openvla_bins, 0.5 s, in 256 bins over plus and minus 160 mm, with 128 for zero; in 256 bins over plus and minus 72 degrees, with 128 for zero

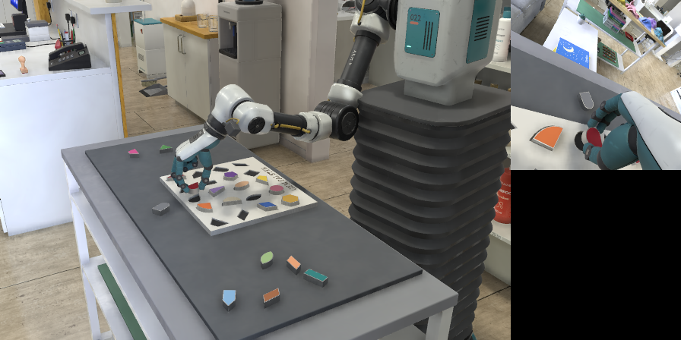R -148 37 1297, 0 91 41, -98 7 -16, 21, tips 15 29 124, 24 66 125, 6 66 125, -10 43 56, -22 42 51. Base. Camera 1426, 0 -91 -41

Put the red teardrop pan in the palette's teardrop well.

129 135 130 128 127 127 17 128 128 128 128 128 128 128 128 128 128 128 128 128 128 128 128 128 128
